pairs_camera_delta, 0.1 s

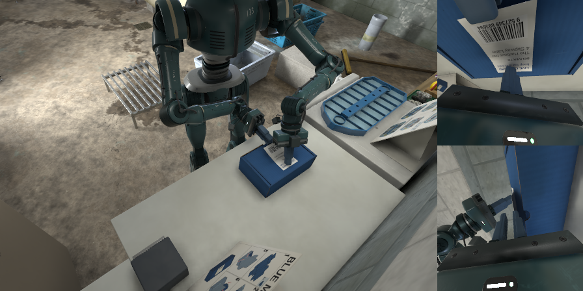R 195 -23 939, 56 70 -43, -11 58 80, 13. L 254 58 889, 5 90 43, 98 -12 15, 0. Base. Camera 802, 4 -64 -77

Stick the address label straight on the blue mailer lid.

R: position x=-20 y=-20 z=+13 rotation rx=+0.4 ry=-0.4 rz=+0.4 grip=+37 | L: position x=-8 y=-15 z=+0 rotation rx=+0.1 ry=+0.0 rz=+0.1 grip=+1 | base forward=+0 left=+0 turn_left=+0.0
